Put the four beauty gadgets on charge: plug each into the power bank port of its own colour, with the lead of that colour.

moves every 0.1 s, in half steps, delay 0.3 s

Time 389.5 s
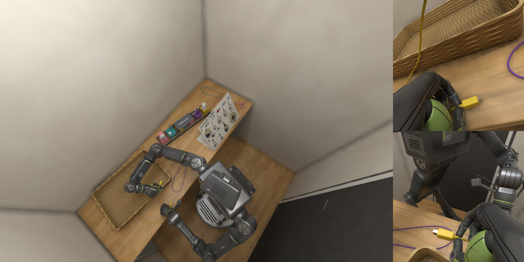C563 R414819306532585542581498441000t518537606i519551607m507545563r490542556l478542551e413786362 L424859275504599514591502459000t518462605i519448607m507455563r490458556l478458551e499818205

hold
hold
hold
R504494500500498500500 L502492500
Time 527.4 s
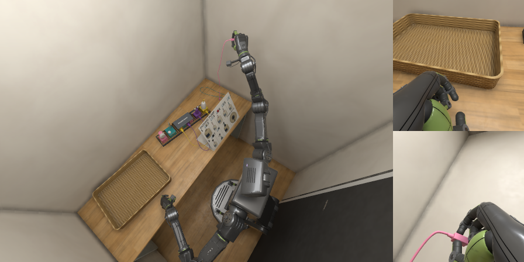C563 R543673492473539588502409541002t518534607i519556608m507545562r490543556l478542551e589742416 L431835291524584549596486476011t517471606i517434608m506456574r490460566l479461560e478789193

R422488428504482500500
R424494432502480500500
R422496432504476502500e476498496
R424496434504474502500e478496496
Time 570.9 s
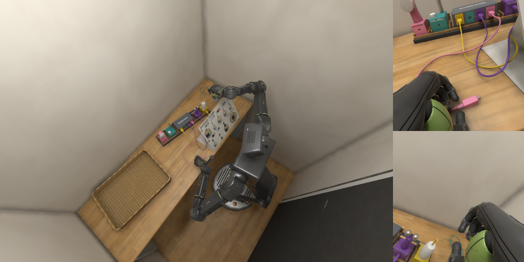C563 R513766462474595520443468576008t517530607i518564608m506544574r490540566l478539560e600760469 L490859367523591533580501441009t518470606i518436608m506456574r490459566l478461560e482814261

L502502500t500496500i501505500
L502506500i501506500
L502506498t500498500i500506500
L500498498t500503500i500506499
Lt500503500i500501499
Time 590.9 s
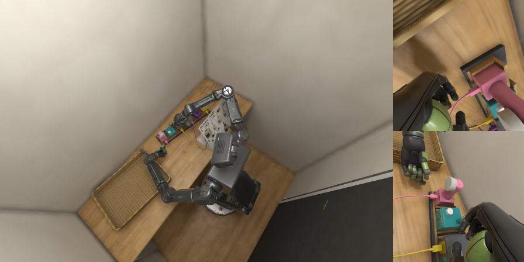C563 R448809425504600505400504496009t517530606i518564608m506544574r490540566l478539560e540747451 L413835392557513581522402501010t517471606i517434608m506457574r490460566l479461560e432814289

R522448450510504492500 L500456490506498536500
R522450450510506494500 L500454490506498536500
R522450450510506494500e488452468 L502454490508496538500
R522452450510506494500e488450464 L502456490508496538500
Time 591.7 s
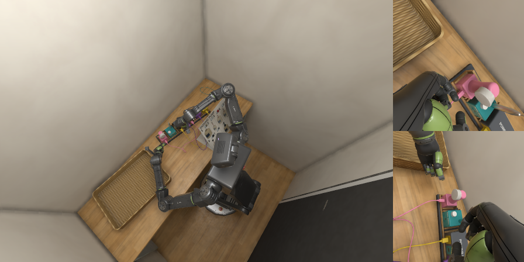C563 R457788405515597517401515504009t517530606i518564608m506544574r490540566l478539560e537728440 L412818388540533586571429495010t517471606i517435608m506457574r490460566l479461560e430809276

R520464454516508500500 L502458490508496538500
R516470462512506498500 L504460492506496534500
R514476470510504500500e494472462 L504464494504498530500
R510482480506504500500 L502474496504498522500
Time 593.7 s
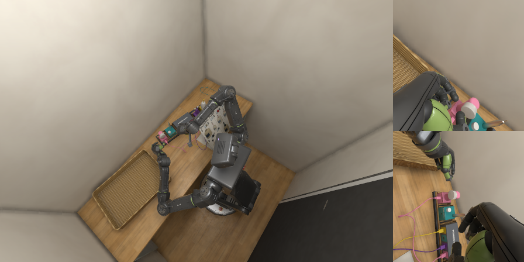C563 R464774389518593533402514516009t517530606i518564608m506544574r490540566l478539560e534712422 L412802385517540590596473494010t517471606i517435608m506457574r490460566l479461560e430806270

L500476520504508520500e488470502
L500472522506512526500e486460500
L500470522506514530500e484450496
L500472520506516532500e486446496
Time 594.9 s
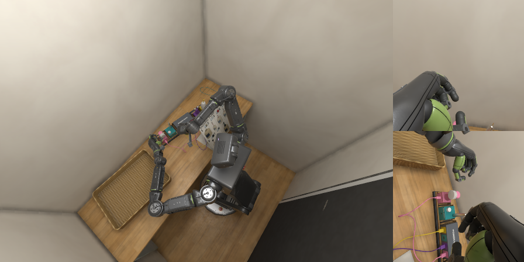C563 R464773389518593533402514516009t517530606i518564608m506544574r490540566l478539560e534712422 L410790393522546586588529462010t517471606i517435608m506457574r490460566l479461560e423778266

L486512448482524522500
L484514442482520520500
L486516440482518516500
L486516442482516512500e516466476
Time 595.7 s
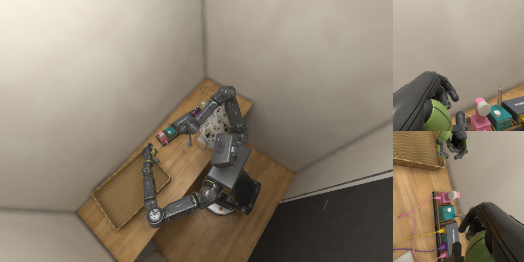C563 R464773388518593533402514516009t517530606i518564608m506544574r490540566l478539560e534712422 L404797371528571565558541430010t517471606i517435608m506457574r490460566l479461560e429755255

L500502484
hold
L502498500
hold
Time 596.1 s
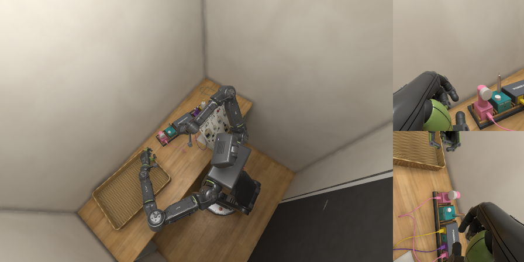C563 R464774388519593533402514516009t517530606i518564608m506544574r490540566l478539560e534712422 L402800362529576558553538424010t517471606i517435608m506457574r490460566l479461560e432752251

hold
hold
hold
L504496502
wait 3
B500499498
B501497493
B503493485
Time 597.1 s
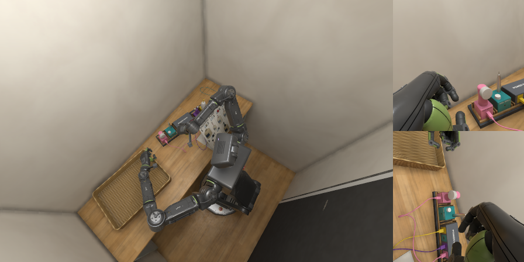C563 R464773389518593533402514516009t517530606i518564608m506544574r490540566l478539560e534712422 L402800362529576558553537424010t517471606i517435608m506457574r490460566l479461560e432751251

B505488475
B507484466
B508480458
B509477451
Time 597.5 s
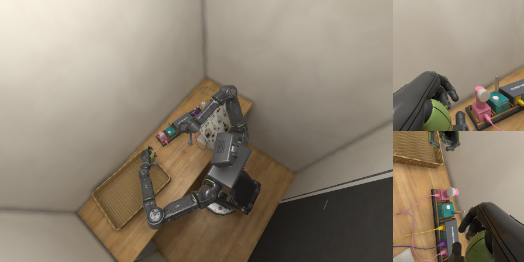C563 R467773392520592533403514519009t517530606i518564608m506544574r490540566l478539560e536712424 L403800368531576557551538423010t517471606i517435608m506457574r490460566l479461560e431751255

B510473444
B510470437
B511468432
L506496500 B512466427
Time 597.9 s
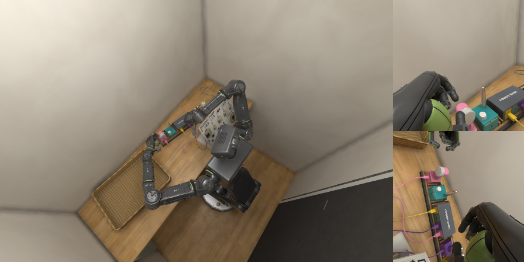C563 R478774411524593529406514531009t517530606i518564608m506544574r490540566l478539560e550712432 L412800396538576552540537416010t517471606i517435608m506457574r490460566l479461560e424751277

B513463423
B513462420
B513461418
B513460417
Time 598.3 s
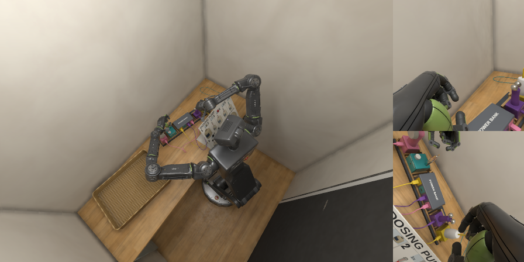C563 R501773436529593524415514550009t517530606i518564608m506544574r490540566l478539560e574712441 L433800434548576543522538410010t517471606i517435608m506457574r490460566l479461560e420751314

R504498496 B513460417
B513461418
B513462419
B513464423
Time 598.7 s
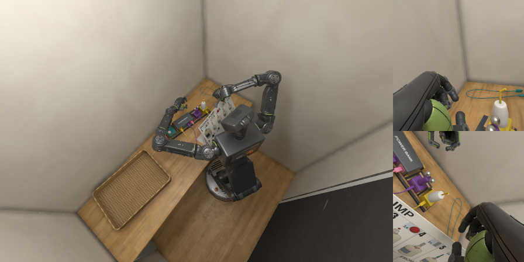C563 R533774459534593516429514569009t517530606i518564608m506544574r490540566l478539560e606712446 L467800474557576530499537407010t517471606i517435608m506457574r490460566l479461560e426751360

B512466427
B512467431
B511470436
B510473443
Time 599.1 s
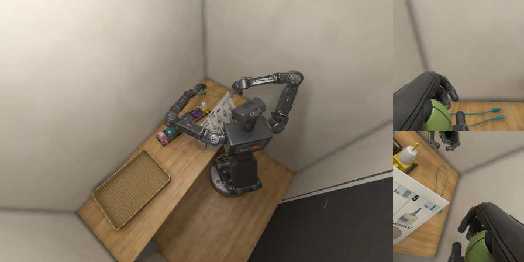C563 R569774473537593507448514584009t517530606i518564608m506544574r490540566l478539560e637712443 L509800503562577516477537410010t517471606i517435608m506457574r490460566l479461560e442751403

B508476450
L498496496500500500500 B507480458
B506484466
B505488474
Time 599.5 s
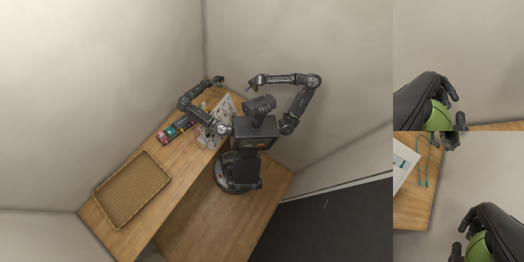C563 R599774478538593501464514592009t517530606i518564608m506544574r490540566l478539560e661712435 L545800518564577504461537416010t517471606i517435608m506457574r490460566l479461560e461751433

L498500498 B504492482
B502497492
hold
hold
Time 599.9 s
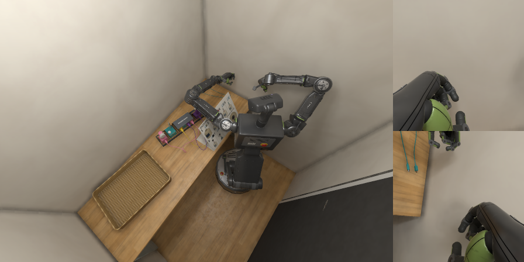C563 R615774477537593497473514595009t517530606i518564608m506544574r490540566l478539560e674712429 L565799523564577498453537420010t517471606i517435608m506457574r490460566l479461560e475751448

hold
hold
hold
L502506500498500502500
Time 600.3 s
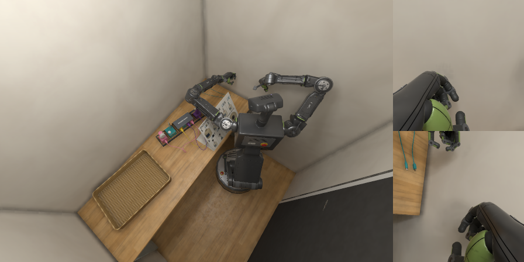C563 R615774477538593497474514596009t517530606i518564608m506544574r490540566l478539560e675712428 L566800523564576497452537420010t517471606i517435608m506457574r490460566l479461560e477751450

L496516502496498502500
L488532506494496504500
L482548510490494506500
L476568514486492508500
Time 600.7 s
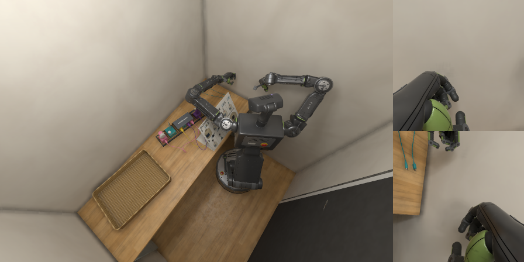C563 R616774478538593497474514596009t517530606i518564608m506544574r490540566l478539560e675712428 L566801524564577497452536420010t517471606i517435608m506457574r490460566l479461560e477751451

L472580518484490510500
L472586520482490510500
L472588520482490510500
L470588520482488510500
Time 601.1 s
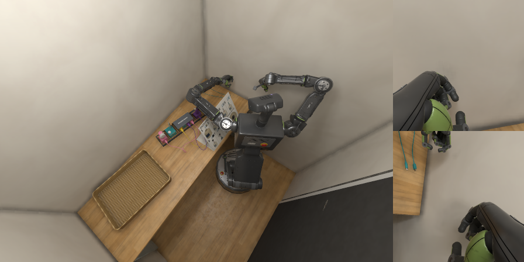C563 R615774477538593497474514596009t517530606i518564608m506544574r490540566l478539560e675712428 L561813527561579493455527415010t517471606i517435608m506457574r490460566l479461560e479753453

L470584520482488512500
L474574518486492510500
L480556514490494508500
L488538508492494506500
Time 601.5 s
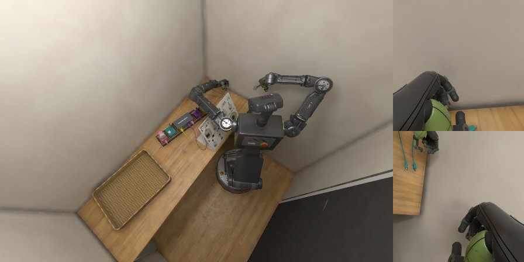C563 R616774478538593497474514596009t517530606i518564608m506544574r490540566l478539560e675712428 L554833531556582486461511409010t517471606i517435608m506457574r490460566l479461560e483758459

L494520504
L498510498498498502500
L500500498
hold
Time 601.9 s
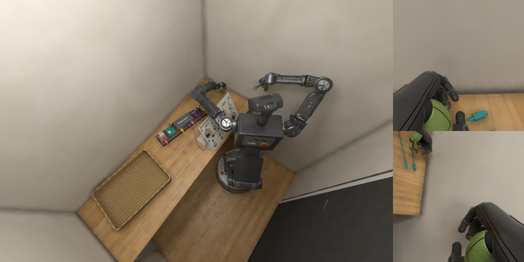C563 R616774478538593497474514596009t517530606i518564608m506544574r490540566l478539560e675712428 L550844534552583482464502407010t517471606i517435608m506457574r490460566l479461560e488763464

hold
L504504496
L510512492
L518526488
L522538486
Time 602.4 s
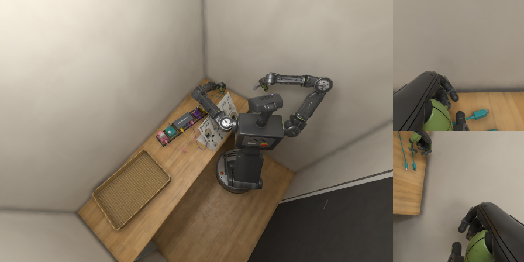C563 R616774477538593497474514596009t517530606i518564608m506544574r490540566l478539560e675712428 L550845534552584482465501406010t517471606i517435608m506457574r490460566l479461560e488763465

L522544486
L518540488
L512528492
L506518496
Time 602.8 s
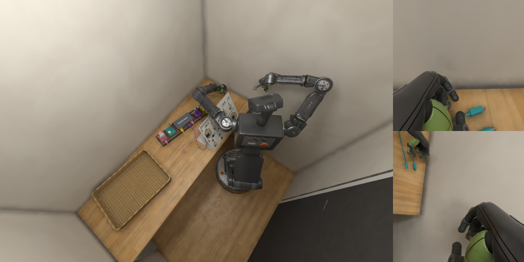C563 R616774478538593497474514596009t517530606i518564608m506544574r490540566l478539560e675712428 L553851532552584482465501406010t517471606i517435608m506457574r490460566l479461560e489767465

L502508498
L502504498
hold
hold
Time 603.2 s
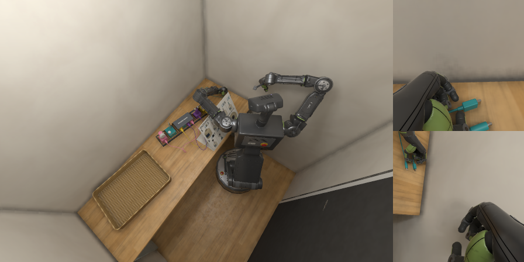C563 R616774478538593497474514596009t517530606i518564608m506544574r490540566l478539560e675712428 L555858531552584482465502406010t517471606i517435608m506457574r490460566l479461560e490773466

hold
Lt500497500i501506499
L500498496
L498502496t500497500i501505500
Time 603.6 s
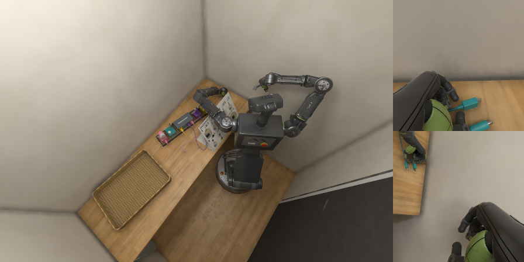C563 R616774478538593497474514596009t517530606i518564608m506544574r490540566l478539560e675712428 L555859531552584482465501406010t517471606i517435608m506457574r490460566l479461560e490773467

L500504498t500497500i500505500
L500506498i500505500
L502508498t500497500i501505500
L502496498t500497500i501505500
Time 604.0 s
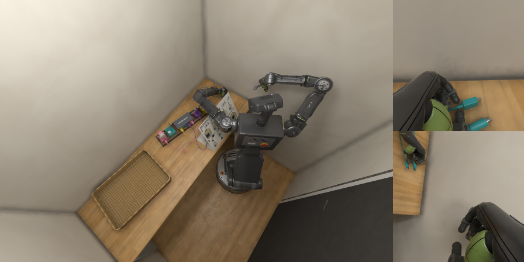C563 R616774478538593497474514596009t517530606i518564608m506544574r490540566l478539560e675712428 L555859531552584482465502406004t518468606i518441608m506457574r490460566l479461560e490774466

Lt499496500i500505500
Lt500500499i500501499
Lt500497498i501503498m500500499r500500499l500500499
Li501504498m500500497r500500497l500500498
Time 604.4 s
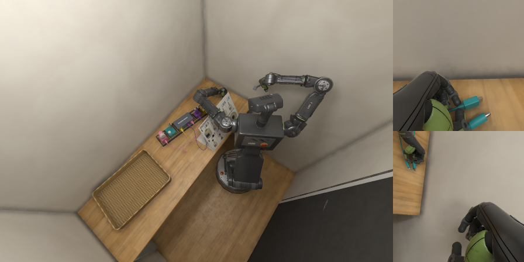C563 R616774477538593497474514596009t517530606i518564608m506544574r490540566l478539560e675712428 L555860531552584482465501406000t518465607i519446608m506457574r490460566l479461560e490774467

Ll501500497
Lt500495498i500505497m500500497r500500497
L500500496t501489495i502509494m500500497r500499498l501499498
L500504498t501484491i503514490m500500497r500500497l500499498
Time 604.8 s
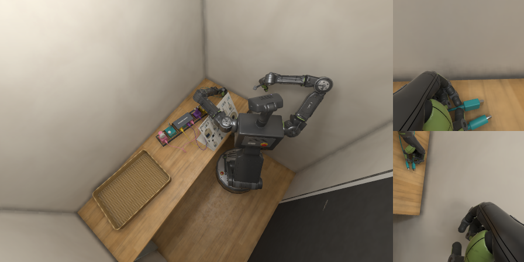C563 R616774478538593497474514596009t517530606i518564608m506544574r490540566l478539560e675712428 L555860531552584482465501406000t518465606i519448608m506456573r490460565l478461559e490774466

L502504498m500500497r500500497l500500498
Lm500500497l500500498
Lt502485491m500500497r500499497l500499498
Lm500500497l500499498
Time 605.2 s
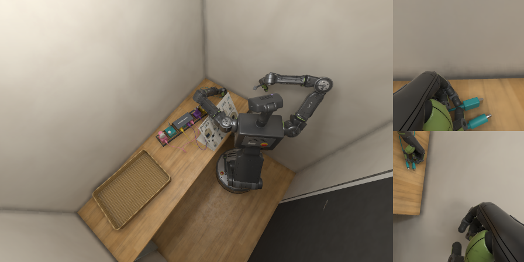C563 R616774477538593497474514596009t517530606i518564608m506544574r490540566l478539560e675712428 L555860531552584482465502406000t518464606i519449608m506456569r490459561l479460556e490774466

Lr500499498l500499498
Lm500499498r500499498
L502492498
L502482496
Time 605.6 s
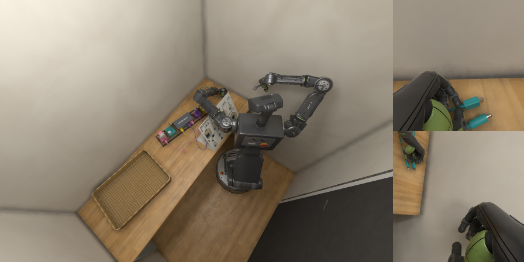C563 R616774477538593497474514596009t517530606i518564608m506544574r490540566l478539560e675712428 L555860531552583482465501406000t518463606i519449608m506456564r490459558l478459552e490775466

L502480498r499499499l500499499
hold
hold
hold
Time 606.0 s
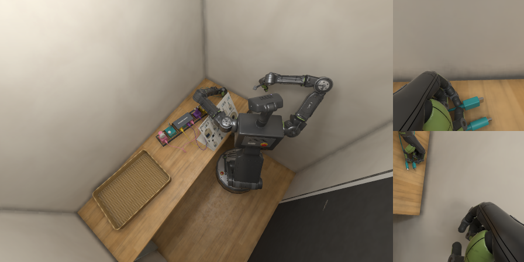C563 R616774478538593497474514596009t517530606i518564608m506544574r490540566l478539560e675712428 L555858531552584482465501406000t518463606i519449608m506455563r490458556l478459551e490773466

L502490498502498498500
L500478500502498496500
L500460502506500494500
L500442502508500492500
L500424504510500488500
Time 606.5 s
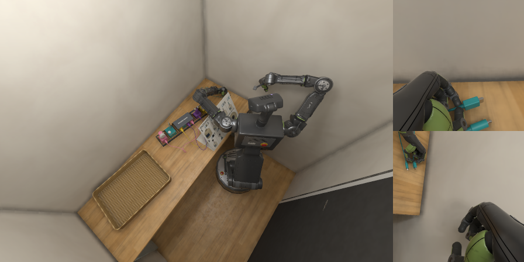C563 R616774478538593497474514596009t517530606i518564608m506544574r490540566l478539560e675712428 L555857531552583482465502406000t518463606i519449608m506455563r490457556l478458551e489772466

L498414506512498486500
L498408504514498484500
L500406502514496484500
L500402500516488486500
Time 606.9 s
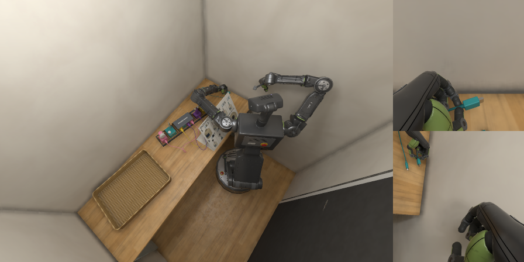C563 R616774478538593497474514596009t517530606i518564608m506544574r490540566l478539560e675712428 L555846532558581487466509406000t518463606i519449608m506455563r490457556l478458551e485769462

L502396496518482484500
L502394492520478484500
L502392490522474484500
L502392488522472484500
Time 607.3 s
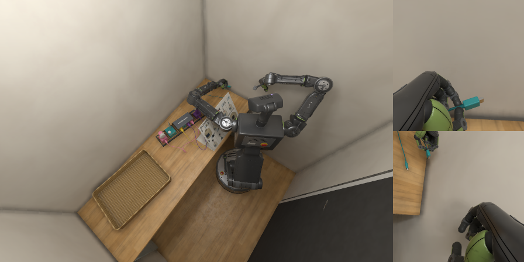C563 R616774478538593497474514596009t517530606i518564608m506544574r490540566l478539560e675712428 L554826534566575499472523407000t518463606i519449608m506455563r490457556l478458551e477764455

L502394488522472484500
L504396490522472484500
L504396490522474484500e490504484
L506394490522474484500e496492492
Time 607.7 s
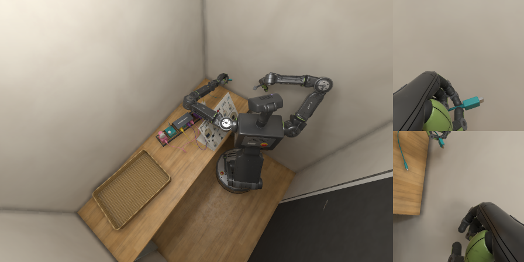C563 R616774477538593497474514596009t517530606i518564608m506544574r490540566l478539560e675712428 L555803533573565523494540408000t518463606i519449608m506455563r490457556l478458551e469764445

L506392488522472484500e502488500
L508394486520472484500
L508392486518472484500
L510394486514472484500
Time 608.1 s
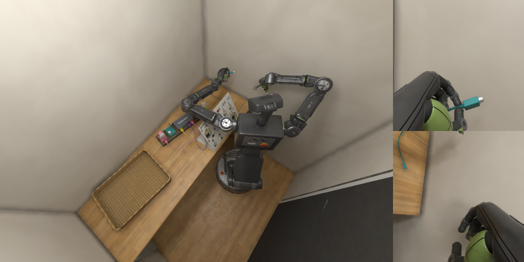C563 R616774478538593497474514596009t517530606i518564608m506544574r490540566l478539560e675712428 L555780533572551547517553417000t518463606i519449608m506455563r490457556l478458551e467765440

L512394484512472484500e526462528
L512394484510472482500e532452530
L512392482510474482500e538448530
L512392482510474482500e542446530
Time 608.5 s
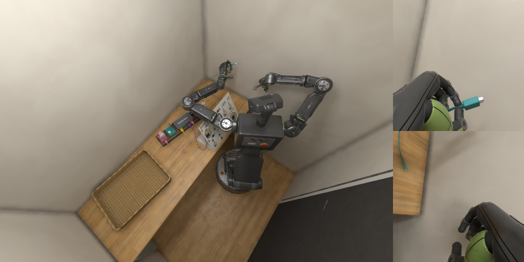C563 R616774477538593497474514596009t517530606i518564608m506544574r490540566l478539560e675712428 L556757531565535567540560430000t518463606i519449608m506455563r490457556l478458551e469761443

L512394482510472482500e548444530
L512394482510472484500e554440528
L512394484510472484500e558440524
L514390484510474482500e562440520
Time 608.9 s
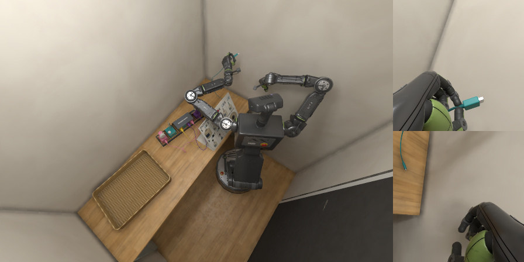C563 R616774478538593497474514596009t517530606i518564608m506544574r490540566l478539560e675712428 L558734528554522581560558445000t518463606i519449608m506455563r490457556l478458551e476750449

L514394484508478480500e562444516
L514400486506484480500e556450508
L514406488504492480500e550458504
L516410490504500478500e542466502
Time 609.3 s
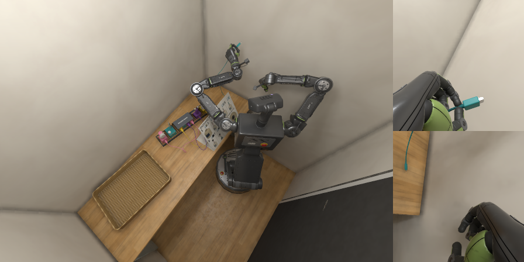C563 R616774478538593497474514596009t517530606i518564608m506544574r490540566l478539560e675712428 L559711526538510592576553462000t518463606i519449608m506455563r490457556l478458551e489737455

L516410492504506476500e536470500
L514414494504510476500e534474498
L512416494502512476500e530478498
L508416494504516474500e526480498
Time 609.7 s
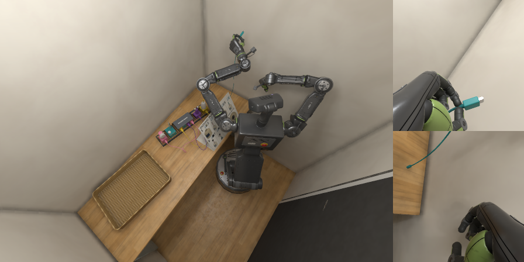C563 R616774477538593497474514596009t517530606i518564608m506544574r490540566l478539560e675712428 L562691524533502594586541469000t518463606i519449608m506455563r490457556l478458551e499728456

L502414492506518474500e522482496
L494414492508520474500e516486494
L486414492508522472500e510490496
L482416492510524472500e508492496
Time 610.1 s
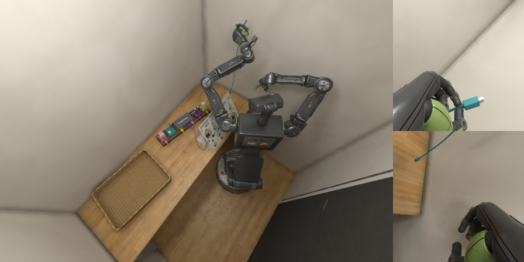C563 R616773478538593497474514596009t517530606i518564608m506544574r490540566l478539560e675712428 L565672524541493591589525462000t518463606i519449608m506455563r490457556l478458551e506722455

L478418492510526472500e506494496
L478420494510526472500e510492496
L480422494510524474500
L484432492510520478500
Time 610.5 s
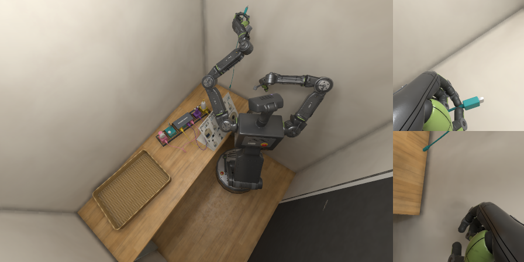C563 R616774477538593497474514596009t517530606i518564608m506544574r490540566l478539560e675712428 L563654523552479583585509449000t518463606i519449608m506455563r490457556l478458551e509720454

L488444494508516480500
L492462494506512486500
L496476494504508492500
L496488496
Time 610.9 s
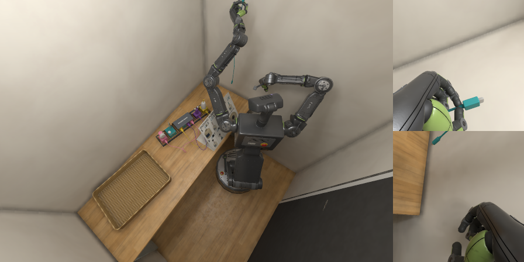C563 R616774478538593497474514596009t517530606i518564608m506544574r490540566l478539560e675712428 L559637521560463571576498435000t518463606i519449608m506455563r490457556l478458551e512718453

L500494496
hold
hold
hold
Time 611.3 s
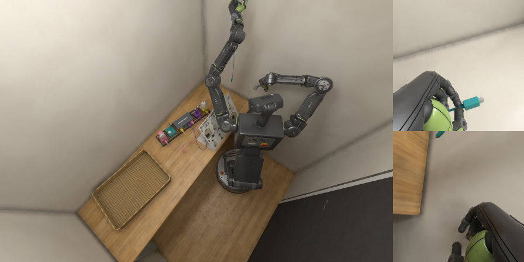C563 R616774478538593497474514596009t517530606i518564608m506544574r490540566l478539560e675712428 L558631521562457566571495430000t518463606i519449608m506455563r490457556l478458551e514717453

hold
hold
hold
hold
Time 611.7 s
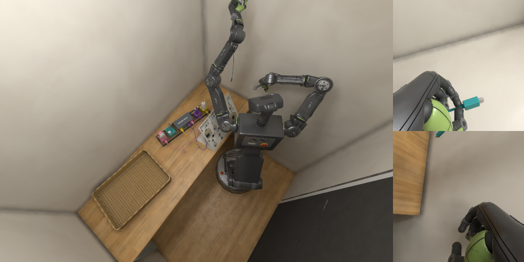C563 R616774478538593497474514596009t517530606i518564608m506544574r490540566l478539560e675712428 L558631521562457566571495430000t518463606i519449608m506455563r490457556l478458551e514716453

hold
hold
hold
hold
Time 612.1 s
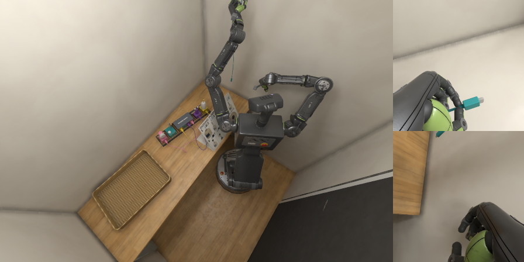C563 R616774478538593497474514596009t517530606i518564608m506544574r490540566l478539560e675712428 L558631521562457566571495430000t518463606i519449608m506455563r490457556l478458551e514716453

hold
hold
hold
B500500501
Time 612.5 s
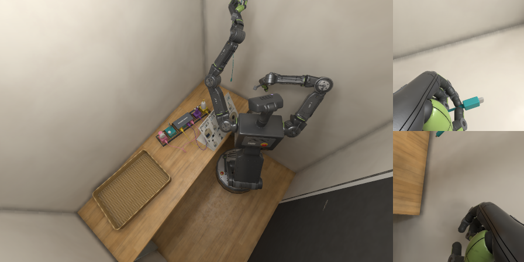C563 R616774478538593497474514596009t517530606i518564608m506544574r490540566l478539560e675712428 L558631521562457566571495430000t518463606i519449608m506455563r490457556l478458551e514716453

B499502507
B497506515
B494510525
B492513533
